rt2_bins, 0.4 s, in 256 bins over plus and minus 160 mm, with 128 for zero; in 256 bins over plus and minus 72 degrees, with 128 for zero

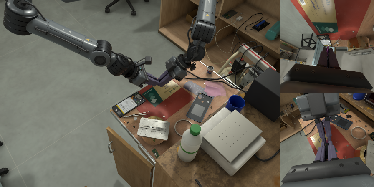R 507 191 890, 0 71 -71, 100 0 0, 11. L 507 221 872, 0 -68 -73, 100 0 0, 9. Camera 1137 -33 1696, -58 15 -80, 26 97 -1

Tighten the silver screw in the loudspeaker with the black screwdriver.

0 128 128 128 128 128 128 184 128 128 128 128 128 128 239
